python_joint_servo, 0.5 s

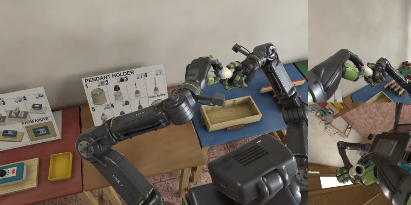R joints 77 35 -36 85 -24 85 -36, 399 -81 539, -31 73 61, -43 47 -78, 27, tips 14 25 124, 24 68 125, 5 66 125, -10 43 55, -22 42 51. L joints 116 34 -56 117 68 -67 89, 377 -33 584, 33 -74 -59, -79 13 -60, 14, tips 15 -30 125, 23 -59 126, 6 -60 125, -10 -43 56, -22 -42 51. Torso joints 392. Base. Camera -99 252 1137, 59 -10 -80, -22 -97 -4
right.servo_j([1.347, 0.605, -0.621, 1.475, -0.417, 1.486, -0.631])
right.gripper.move(0.027)
right.move_thumb(0.014, 0.025, 0.124)
right.move_index(0.024, 0.068, 0.125)
right.move_middle(0.005, 0.066, 0.125)
right.move_ring(-0.010, 0.043, 0.055)
right.move_little(-0.022, 0.042, 0.051)
left.servo_j([2.030, 0.601, -0.972, 2.050, 1.190, -1.171, 1.558])
left.gripper.move(0.014)
left.move_thumb(0.015, -0.030, 0.125)
left.move_index(0.023, -0.059, 0.126)
left.move_middle(0.006, -0.060, 0.125)
left.move_ring(-0.010, -0.043, 0.056)
left.move_little(-0.022, -0.042, 0.051)
torso.move(0.392)
base.move(0.000, 0.000, 0.000)

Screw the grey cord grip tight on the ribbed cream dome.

right.servo_j([1.389, 0.407, -0.789, 1.194, 0.081, 1.759, 0.064])
right.gripper.move(0.013)
right.move_thumb(0.018, 0.051, 0.116)
right.move_index(0.021, 0.051, 0.120)
right.move_middle(0.005, 0.056, 0.122)
right.move_ring(-0.010, 0.043, 0.056)
right.move_little(-0.021, 0.041, 0.051)
left.servo_j([1.941, 0.665, -0.952, 2.028, 1.300, -0.892, 1.078])
left.gripper.move(0.000)
left.move_thumb(0.016, -0.046, 0.121)
left.move_index(0.022, -0.050, 0.123)
left.move_middle(0.006, -0.052, 0.121)
left.move_ring(-0.010, -0.043, 0.055)
left.move_little(-0.021, -0.041, 0.051)
